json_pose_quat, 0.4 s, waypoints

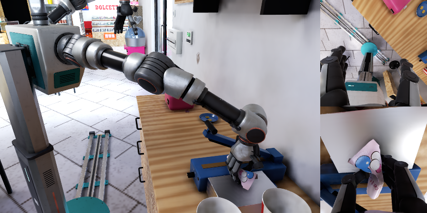R 262 -887 994, 3 3 -100, -77 64 0, 4, tips 0 -7 143, 23 16 149, 0 15 145, -23 11 147. L 478 -76 1425, 0 0 -100, 0 -100 0, 126, tips 0 76 145, 23 -74 147, 0 -74 147, -23 -74 147. Base. Camera -381 -1055 1536, 69 59 -41, 65 -76 0
{"right": {"position": [0.262, -0.887, 0.994], "rotation": [0.018, -0.425, 0.905, 0.007], "gripper": 0.004, "thumb": [0.000, -0.007, 0.143], "index": [0.023, 0.016, 0.149], "middle": [0.000, 0.015, 0.145], "ring": [-0.023, 0.011, 0.147]}, "left": {"position": [0.478, -0.076, 1.425], "rotation": [0.000, 1.000, 0.000, 0.000], "gripper": 0.126, "thumb": [0.000, 0.076, 0.145], "index": [0.023, -0.074, 0.147], "middle": [0.000, -0.074, 0.147], "ring": [-0.023, -0.074, 0.147]}, "base": [0.000, 0.000, 0.000]}

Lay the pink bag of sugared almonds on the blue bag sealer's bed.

{"right": {"gripper": 0.055, "thumb": [0.000, -0.040, 0.145], "index": [0.023, 0.035, 0.146], "middle": [0.000, 0.036, 0.147], "ring": [-0.023, 0.035, 0.146]}}
